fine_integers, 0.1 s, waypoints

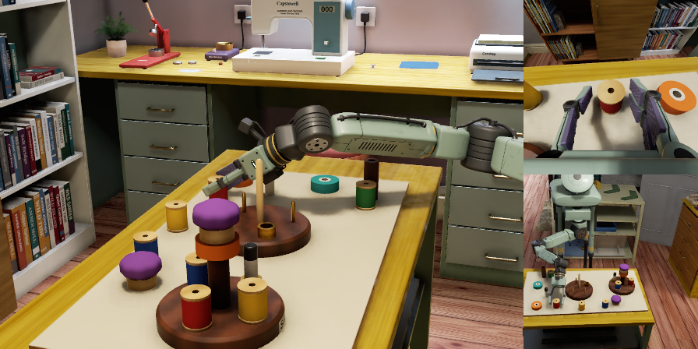R 927 -227 52, 82 -19 -55, -23 -97 0, 61. Base. Camera 562 1062 537, 20 -92 -33, -98 -20 -2
92657,-22745,5247,26524,-3028,14372,6058,0,0,0

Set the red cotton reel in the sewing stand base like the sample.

92699,-22658,5313,26559,-2915,14423,3656,61,0,0
